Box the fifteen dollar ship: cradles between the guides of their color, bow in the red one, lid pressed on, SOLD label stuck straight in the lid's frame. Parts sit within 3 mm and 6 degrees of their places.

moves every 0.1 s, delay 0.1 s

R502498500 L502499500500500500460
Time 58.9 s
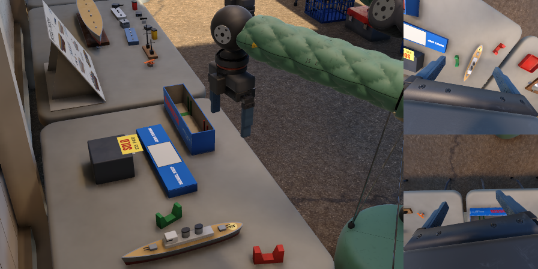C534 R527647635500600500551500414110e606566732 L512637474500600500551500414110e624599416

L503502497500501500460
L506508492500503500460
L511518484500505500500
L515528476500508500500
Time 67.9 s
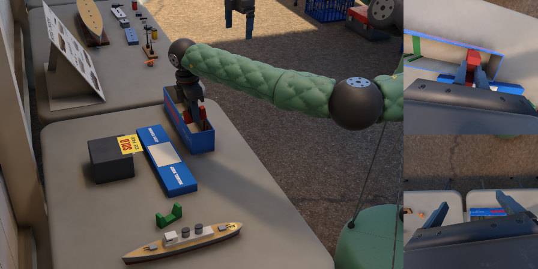C534 R527647635500600500551500414110e605565731 L491687560513599504532500405019e583627478

L502504500497500507500
L503507500497500509500
L503511500498500508500e500502499
L502518500499500505500
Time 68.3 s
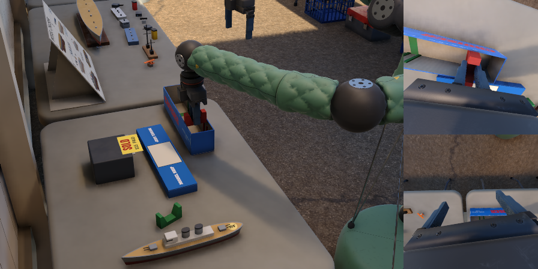C534 R527647635500600500551500414110e605565731 L491691560502600500532499405019e584626475

L501524500
L501527500
L501524500
L501517499
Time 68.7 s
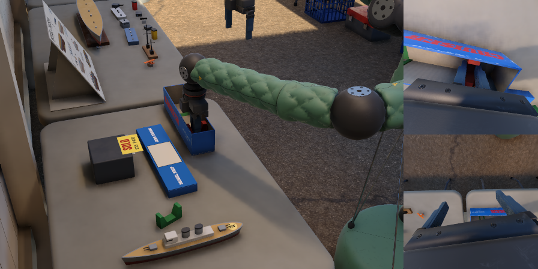C534 R527647635500600500551500414110e605565731 L491703560501600500532499405019e584633475

L502511499
L502504499
hold
hold
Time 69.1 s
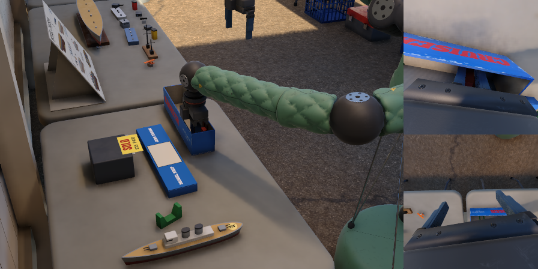C534 R527647635500600500551500414110e605565731 L491706560501600500532500405019e585635475

L501499500500500500513
hold
hold
hold
L502493500e498497506
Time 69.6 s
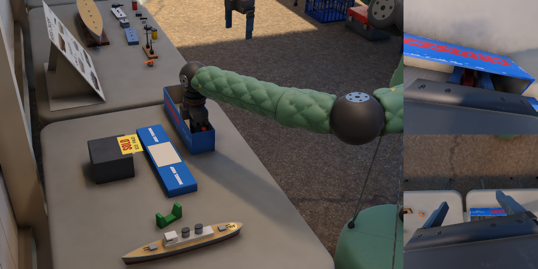C534 R527647635500600500551500414110e605565731 L491706560501600500532499405032e585635475

L502486500
L501473500
L501458499
Re491510503 L501462499
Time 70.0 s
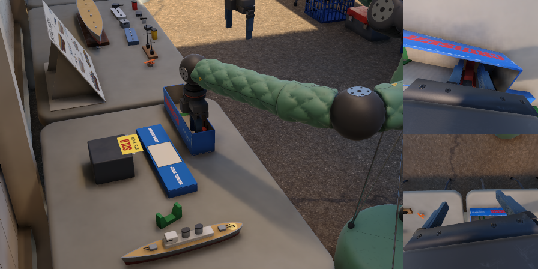C534 R527647635500600500551500414110e606566731 L491695560501600500532499405032e584629474

Re488522507 L501480500
Re487531510
Re486535509
Re487534509
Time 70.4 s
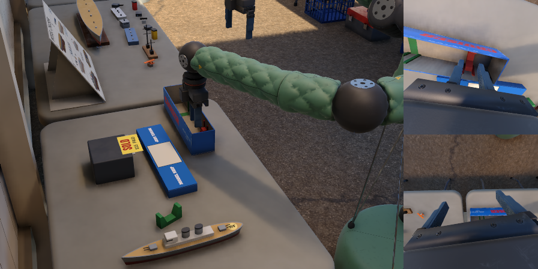C534 R527647635500600500551500414110e603576735 L491691560501600500532499405032e584626474

Re487532507
Re487531506
Re487531504
Re488529503
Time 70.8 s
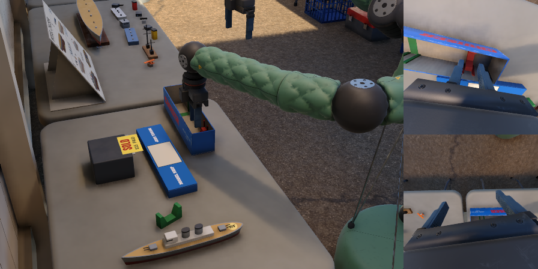C534 R527647635500600500551500414110e600588738 L491691560501600500532500405032e584626474

Re488527502
Re489525502
Re489525501
Re489526501
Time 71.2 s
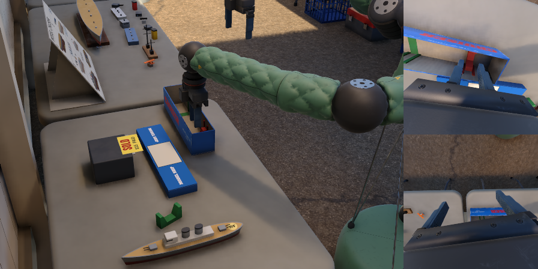C534 R527647635500600500551500414110e598597740 L491691560501600500532499405032e584626474

Re490522500
Re491517499
Re491518499
Re492519500
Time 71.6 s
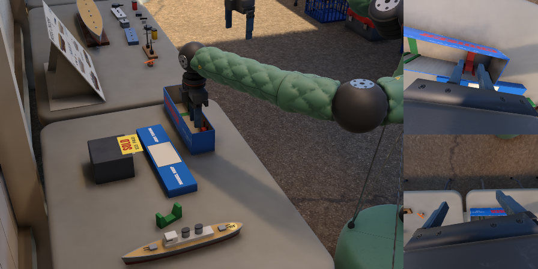C534 R527647635500600500551500414110e596604740 L491691560501600500532500405032e584626474

hold
Re493514499
Re492515498
Re492512497
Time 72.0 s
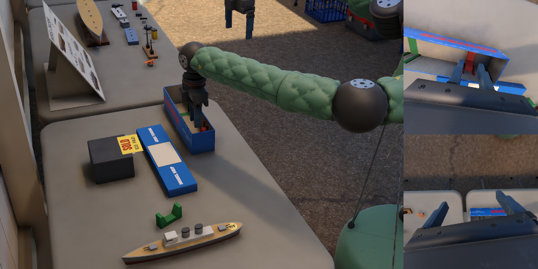C534 R527647635500600500551500414110e594610740 L491691560501600500532499405032e584626474

Re493512498
hold
Re494510498
hold
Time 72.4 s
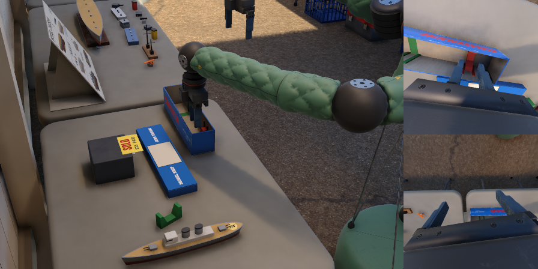C534 R527647635500600500551500414110e593613740 L491691560501600500532500405032e584626474

Re494510498
hold
Re494510498
hold
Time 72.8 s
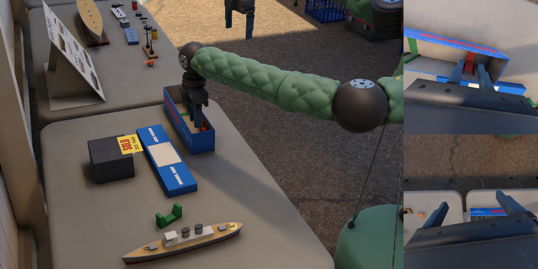C534 R527647635500600500551500414110e592617740 L491691560501600500532500405032e584626474

Re494509498
hold
Re495506498
hold
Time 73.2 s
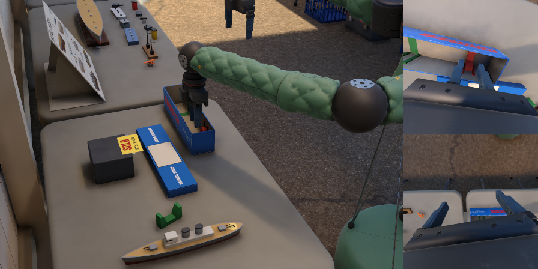C534 R527647635500600500551500414110e591620740 L491691560501600500532499405032e584626474

Re494508498
hold
hold
Re495505498
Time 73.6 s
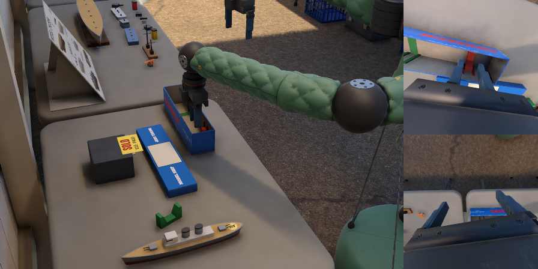C534 R527647635500600500551500414110e591622739 L491691560501600500532499405032e584626474

R502498499500500500460 L502496499
R499499493500500500460 L504477498e499491503
R497501485500499500460e483500491 L508456496e499477499
R494504473500499501460 L518453491
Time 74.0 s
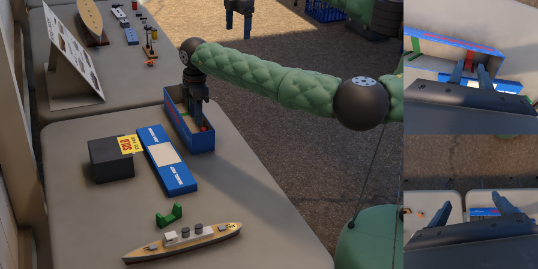C534 R526648632501600500551500414071e587622738 L492682559501600500533500405032e585621472

R489506461500499501474 L530465485
R485509450500499500500 L541477477500500500500
R484510446500498500500 L549487472e520495456
R484511444500498500500 L555491470e523496454
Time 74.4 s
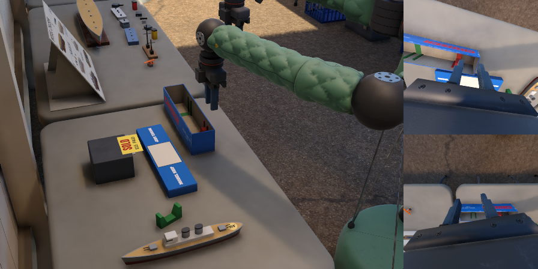C534 R520652612500600500553500415045e568622725 L509671550500600500532500405032e593615455

R484510445500498500500 L557492471e525498455
R484510444e454496455 L558492471e527499456
R484510445500499501500e458496455 L556492471e527500460
R484510444499498501500e460499452 L557493471e529500461
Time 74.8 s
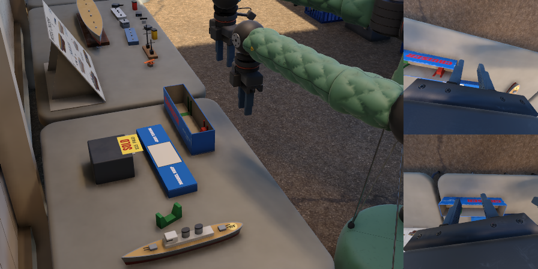C534 R512657588500600501555500416045e549620706 L533668537500600500532500405032e605612434

R484511444 L556493471e531499462
R483510445500498501500 L552492472
R483510444500498501500 L547493475
R484511445500498500500 L535495483
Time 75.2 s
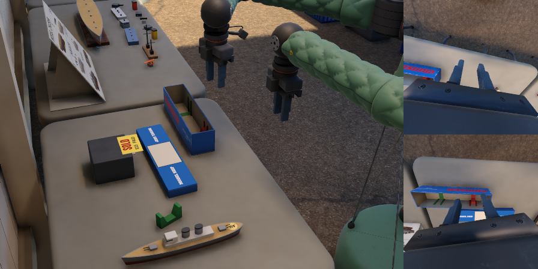C534 R504663563500600501557500418045e534621685 L555665525500600500532500405032e620611418

R484511445500498500500e473503445 L523497489
R483511445499498501500 L512498495
R483510444499498501500
R484510445
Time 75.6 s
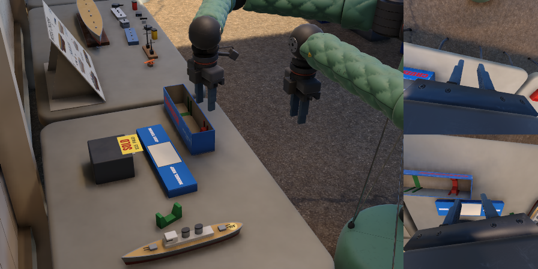C534 R497668539501600500560500420045e524622661 L560665523500600500532500405032e624610414

R484510445500498501500e484505441
R484509444e486506439
R483509444499498501500e488507439
R483510445499498501500e492507439
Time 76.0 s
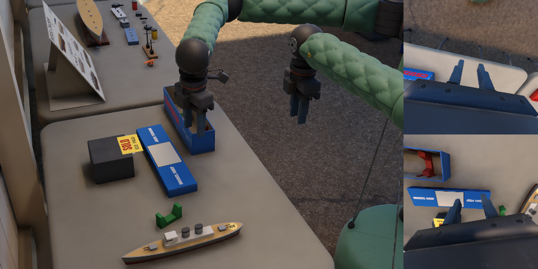C534 R489674514500600501562500421045e518623637 L560665522501600500532499405032e623610414

R483511444e495507437
R484510445500498500500
R484510444
R484510447499498501500
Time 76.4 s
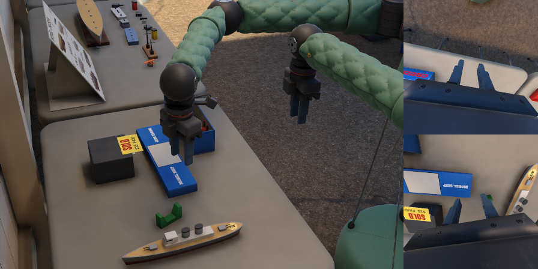C534 R481679490501600501564500423045e517625611 L560665522501600500532499405032e623610414

R484511450e508517439
R487512460
R492514472500499501500
R495511485
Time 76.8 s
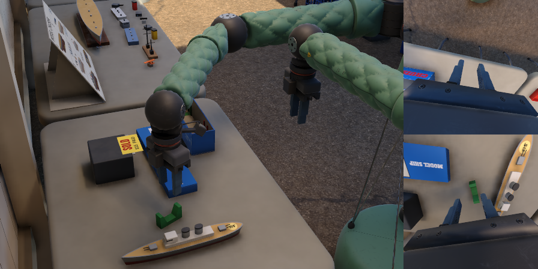C534 R476686472501600501565500424045e520630591 L560665522501600500532499405032e623610415

R499508494
R500504500
hold
hold
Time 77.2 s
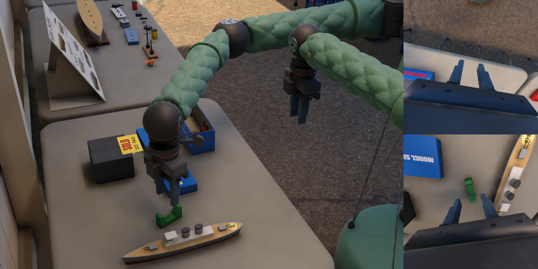C534 R475688470500600500565500424045e520631589 L560665522501600500532499405032e623610415

hold
hold
R501497500
R502496501 L501499500
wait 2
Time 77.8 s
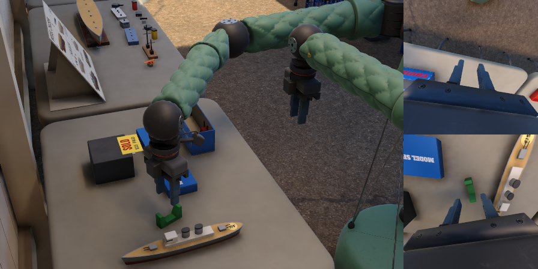C534 R475688470500600500565500424045e520631589 L560665522501600500532499405032e623610414

hold
R502511500
R502524501
R502535501e504521492
R501536501e504520490
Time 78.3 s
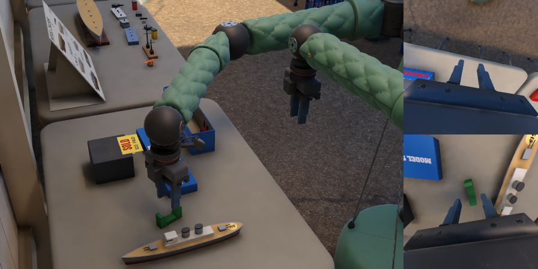C534 R475695470500600500565500424045e520636589 L560665522501600500532499405032e623610414

R501528500e504517488
R501515500
R502506500
R502500500500499500500
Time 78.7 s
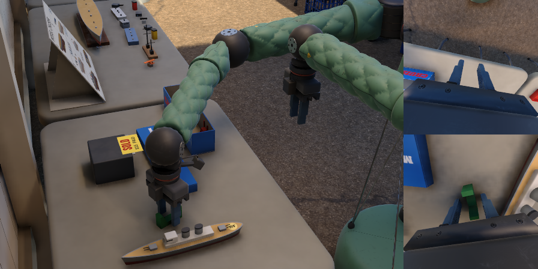C534 R475707471500600500565500424045e521640589 L560665522501600500532499405032e623610415

hold
R501499500500500500470
hold
hold
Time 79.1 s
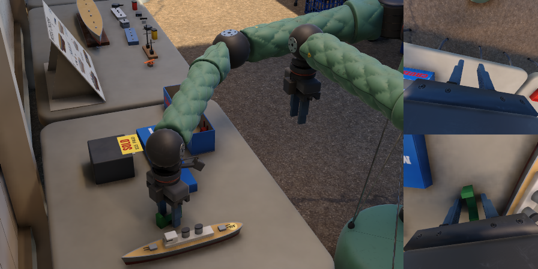C534 R475707470500600500566500425045e521640589 L560665522501600500532499405032e623610415

hold
hold
hold
R502498500500500500495
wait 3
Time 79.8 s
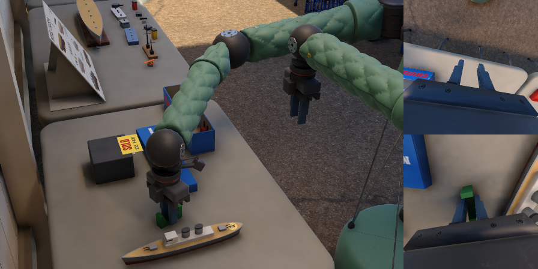C534 R476707470500600500566500425019e521640589 L560665522501600500532499405032e623610415

R501492502
R501486505
R501480515500501500500
R501477526501503499500
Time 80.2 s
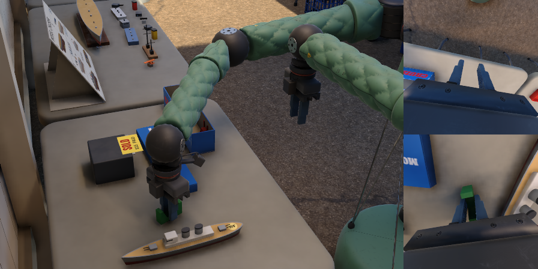C534 R476702473500600500565500424019e520638592 L560665522501600500532500405032e623610415

R501477540501504499500 L501499501
R502481550501504499500e494495540
R502486556501505498500e496497546
R502486558501505498500e498499548
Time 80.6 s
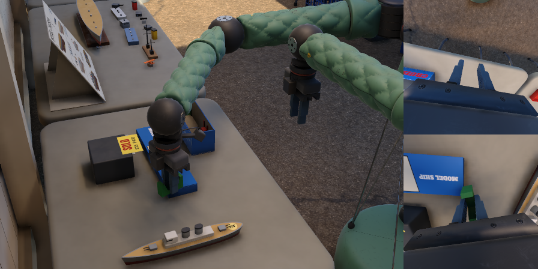C534 R476694494502600501560500420019e517634613 L560665523501600500532499405032e623610415

R503487558501505498500e500498548
R503487558502505498500e502497546
R502487558502505498500e504497545
R502487558502505498500
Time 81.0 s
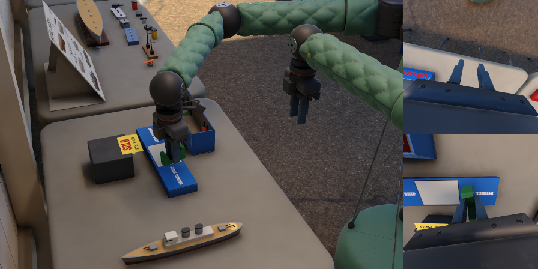C534 R476689519504600503554500416019e518632637 L560665523501600500532499405032e623611414

R503487558501505498500
R503486559501505498500
R502486559501505498500
R502486558502505498500e513496541
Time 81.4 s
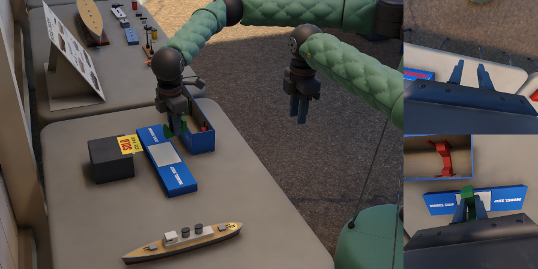C534 R477684545507600503548500412019e523631660 L560665523501600500532499405032e623611414

R503487557502505498500e514495539
R503486557501505498500e516494540
R503487558501505498500
R502486558501505498500
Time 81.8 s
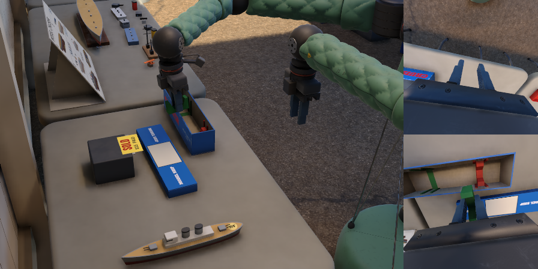C534 R478679570510599504541500409019e531627680 L560665523501600500532499405032e624611414

R502486556501505498500
R503489554501505498500
R503495545501504499500
R502502535501503499500e513498519
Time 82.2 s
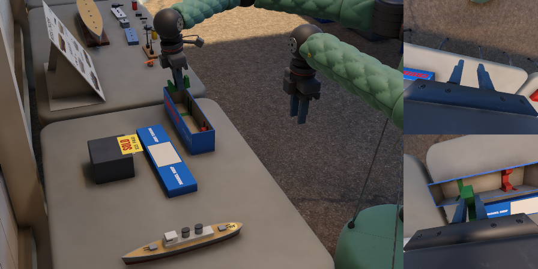C534 R478675594513599504534500406019e541627697 L560665523501600500532499405032e624611414

R501510521501502499500e506501508
R501515510
R501515504
R501510501
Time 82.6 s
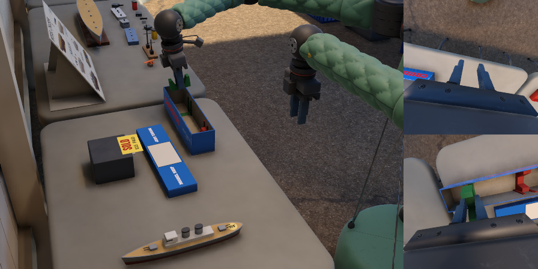C534 R478681600514599505532500405019e544627701 L560665523501600500532499405032e624611414

hold
R502499499
hold
hold
hold
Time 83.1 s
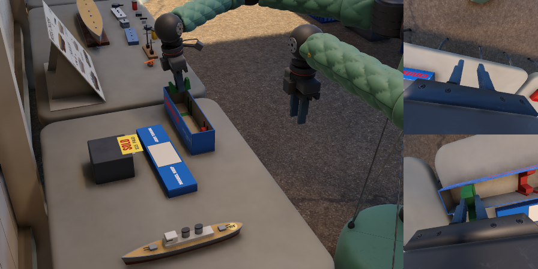C534 R478683600514599505532500405019e544628701 L560665523501600500532499405032e624611414

hold
hold
R502498499
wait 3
R501501499
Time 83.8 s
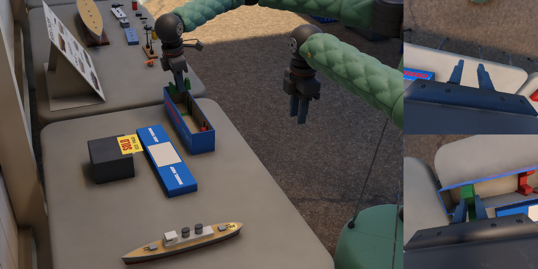C534 R479683600514599505532500405019e544628701 L560665523501600500532499405032e624611414

R501505499
R501507499
R501507499
R500505499
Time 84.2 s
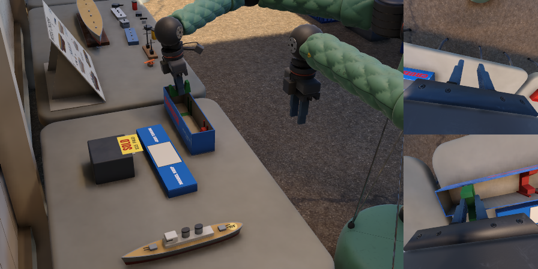C534 R479686599514599505532500405019e544629700 L560665523501600500532499405032e624611414

R499502499
R499500499
R500499500499500501500
R500501500498500504500
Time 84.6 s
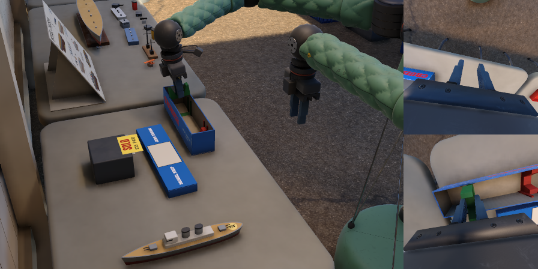C534 R478687599513599504533500405019e544629700 L560665523501600500532499405032e624611414

R501503500497500507500
R502507500497500509500
R503511500498500508500
R503519500498500505500
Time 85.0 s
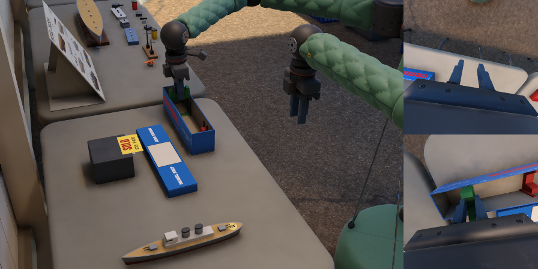C534 R478691599502600501533500405019e547630704 L560665523501600500532499405032e624611414

R501524500499500502500
R501526500
R501524499e494505492
R501517500
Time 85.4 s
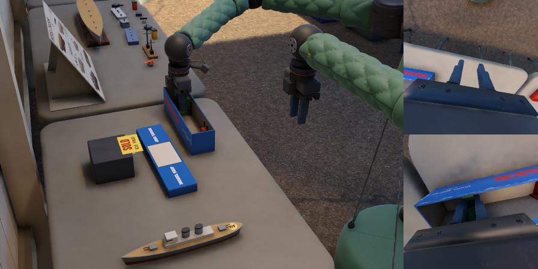C534 R478703599500600500533500405019e547632704 L560665523501600500532499405032e624611414

R502510500
R502504500
hold
hold
R501499500500500500513
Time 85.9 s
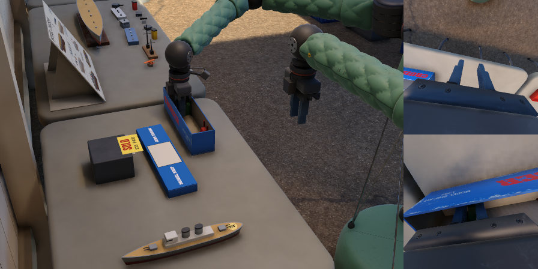C534 R478706599500600500533500405019e547633704 L560665523501600500532499405032e624611414

hold
hold
hold
R501497499 L502498499
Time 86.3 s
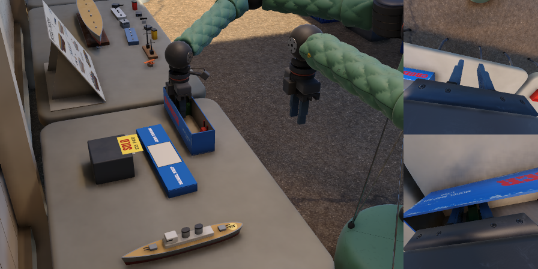C534 R478706599500600500533500405032e547633704 L560665523501600500532499405032e624611414

R501490499 L505498494
R501480500 L508499489
R502465500 L512499483501500501500
R502453499 L514499480
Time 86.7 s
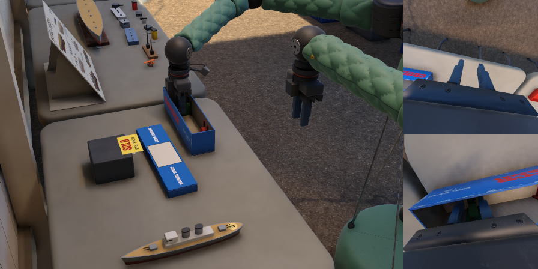C534 R478699599500600500533500405032e548631705 L563665518500600500532500405032e628611410

R501446496 L513499482
R501447491500500500516e491488490 L510499487
R502459479 L505499493
R502471466
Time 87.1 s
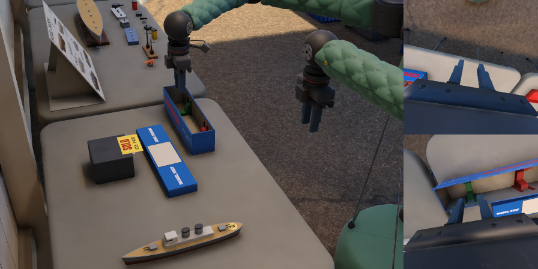C534 R478677595500600499533499405038e545626702 L567665512500600500532501405032e634612405

R503487453
R504495442
R505500439
R506501438500499500500e472502448 Le497504502
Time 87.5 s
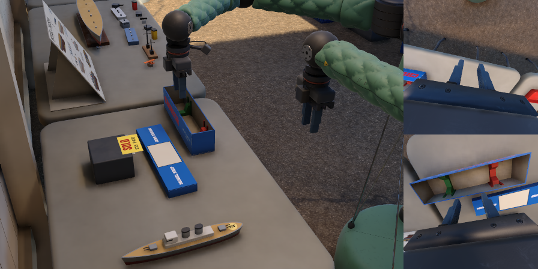C534 R479675571500600500533500405048e534627685 L567665512500600500532500405032e634612406

R506501439e474501447 Le498501501
R505500439e476504445
R505501438e478504443
R504502438e480503440
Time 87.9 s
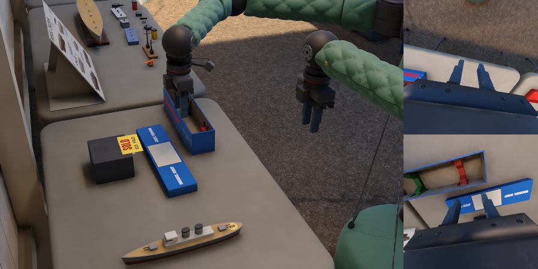C534 R481676544501600500533500406048e524627663 L567665512500600500532500405032e634612406

R504501438
R505501438
R505501438
R505501439500499501500e492504438
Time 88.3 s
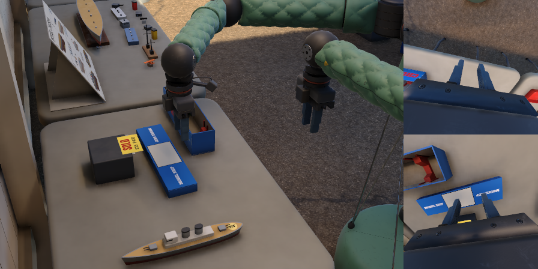C534 R482677517501600500533500406048e518628638 L567665512500600500532500405032e634611406

R505500437e494500433
R505500439e498501437
R505501437e501506432
R505500439e504504432
